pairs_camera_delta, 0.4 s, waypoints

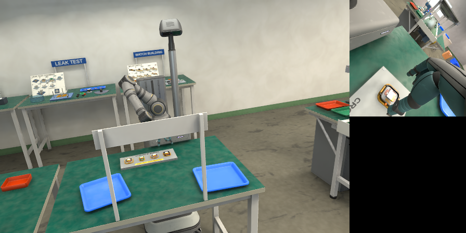R -55 165 1589, 9 94 33, 97 -16 18, 50, tips 13 -5 104, 13 78 107, 6 37 62. Base. Camera 777, -9 -94 -34

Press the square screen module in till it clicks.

position x=-11 y=-68 z=+1 rotation rx=+0.2 ry=+0.0 rz=-0.3 grip=-2 thumb thumb_x=+0 thumb_y=+1 thumb_z=+0 index index_x=+0 index_y=+4 index_z=-2 middle middle_x=+0 middle_y=+0 middle_z=-1 | base forward=+0 left=+0 turn_left=+0.0
